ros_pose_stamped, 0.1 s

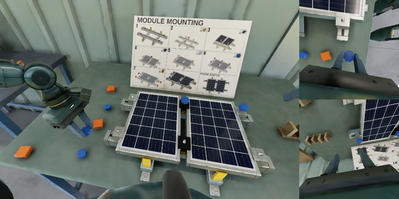R 438 -351 261, 51 0 -86, -2 100 -1, 60. L 343 261 122, -6 -27 -96, -99 16 1, 30. Base. Head 8 43. Camera 111 12 508, 72 11 -68, 15 -99 0
right_pose: {position: {x: 0.4385, y: -0.3509, z: 0.2614}, orientation: {x: -0.010, y: 0.964, z: -0.005, w: 0.265}}
right_gripper: {position: 0.0597}
left_pose: {position: {x: 0.3430, y: 0.2611, z: 0.1217}, orientation: {x: 0.641, y: -0.754, z: 0.086, w: 0.112}}
left_gripper: {position: 0.0296}
base: {forward: 0.0000, left: 0.0000, turn_left: 0.000}
head: {pan: 0.148, tilt: 0.750}

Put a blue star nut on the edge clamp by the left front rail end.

right_pose: {position: {x: 0.4385, y: -0.3510, z: 0.2615}, orientation: {x: -0.011, y: 0.964, z: -0.004, w: 0.265}}
left_pose: {position: {x: 0.3563, y: 0.2036, z: 0.1377}, orientation: {x: 0.669, y: -0.729, z: 0.096, w: 0.107}}
left_gripper: {position: 0.0009}
